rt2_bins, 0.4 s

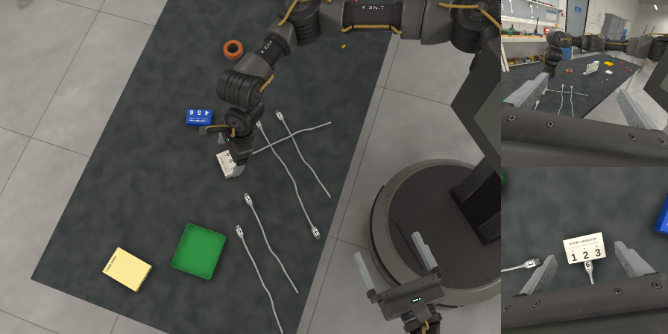R 647 -353 55, 31 -1 -95, -4 -100 0, 92. L 468 75 335, -10 -99 -7, -99 11 -7, 110. Camera 715 186 1343, -8 -35 -93, -90 42 -8

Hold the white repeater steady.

0 136 128 108 128 128 128 53 128 128 128 128 128 128 0
